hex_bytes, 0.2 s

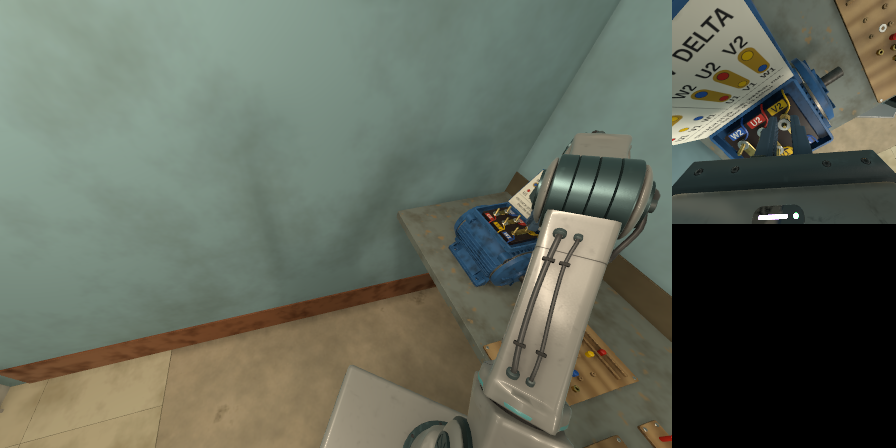R 549 529 503, 0 100 0, -28 0 -96, 16. Base. Camera 749, 0 73 69, 100 0 0

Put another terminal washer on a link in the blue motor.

80380583E800800800FFF800800800
